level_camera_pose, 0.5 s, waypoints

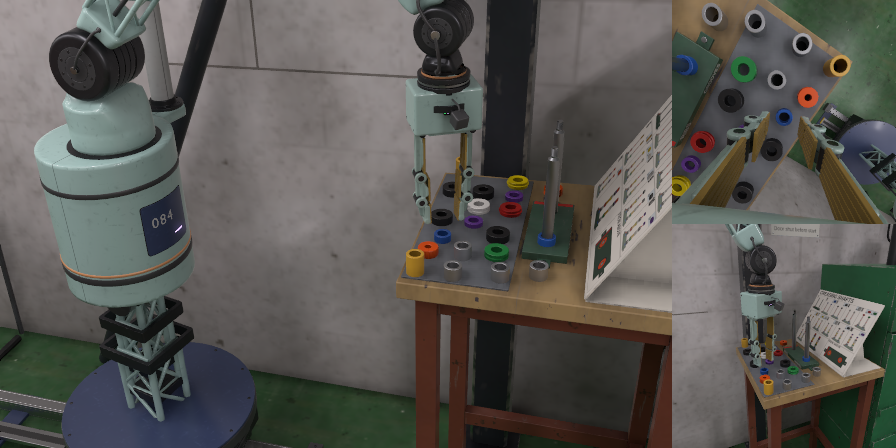R 160 718 1316, 1 100 0, -99 1 -12, 49. Base. Camera 1653, -3 49 87, 100 5 0
R540680579501600500401501488049 B500500500

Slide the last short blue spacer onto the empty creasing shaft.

R540690579500600500401500488049
